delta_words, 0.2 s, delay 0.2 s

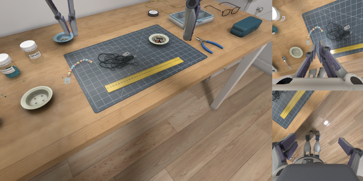R 145 120 206, 0 100 0, 98 0 -21, 120. L -187 203 402, 1 100 1, 96 -1 27, 10. Camera 363, 0 77 64, 100 0 0

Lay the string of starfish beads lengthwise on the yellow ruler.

R right 0 L down 39 away 21 tipaway 2 ccw 24 tipright 3 open 13
